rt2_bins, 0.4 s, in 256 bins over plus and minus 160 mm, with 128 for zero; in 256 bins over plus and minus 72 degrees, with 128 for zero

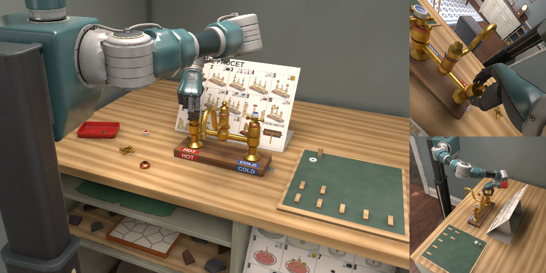R 496 -183 1005, 0 1 -100, -99 -14 0, 30, tips 15 24 124, 24 69 125, 6 70 125, -10 43 56, -22 42 51. Base. Camera -636 -498 1512, 87 22 -45, 25 -97 2

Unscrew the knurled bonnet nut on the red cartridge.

0 128 128 128 129 129 167 214 128 128 128 128 128 128 128 128 128 128 128 128 128 128 128 128 128 128
